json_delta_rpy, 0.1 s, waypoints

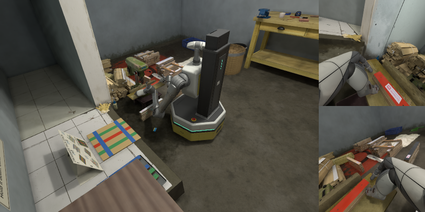R 662 -156 32, 70 32 -64, 39 -92 -3, 15, tips 15 29 134, 16 72 135, 7 47 81, -11 43 71. L 690 199 28, 69 -33 -65, -40 -91 3, 27, tips 14 -20 134, 16 -80 135, 7 -47 80, -10 -44 71. Base. Camera -685 1290 1159, 55 -57 -61, -75 -66 -5

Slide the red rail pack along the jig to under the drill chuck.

{"right": {"position": {"x": 6.4, "y": 8.5, "z": -6.9}, "rotation": {"roll": 0.0, "pitch": 0.4, "yaw": 0.5}, "grip": 0.15, "thumb": {"thumb_x": -0.4, "thumb_y": -1.0, "thumb_z": 0.1}, "index": {"index_x": -0.2, "index_y": 1.1, "index_z": 0.1}, "middle": {"middle_x": -0.1, "middle_y": 0.0, "middle_z": 0.2}, "ring": {"ring_x": 0.0, "ring_y": 0.2, "ring_z": -0.7}}, "left": {"position": {"x": 8.0, "y": -7.2, "z": -4.6}, "grip": 0.27, "thumb": {"thumb_x": -0.1, "thumb_y": -0.1, "thumb_z": 0.0}, "index": {"index_x": -0.3, "index_y": -0.4, "index_z": 0.1}, "middle": {"middle_x": 0.4, "middle_y": 0.0, "middle_z": 0.0}, "ring": {"ring_x": 0.0, "ring_y": 0.4, "ring_z": 0.0}}, "base": {"forward": 0.0, "left": 0.2, "turn_left": -0.1}}
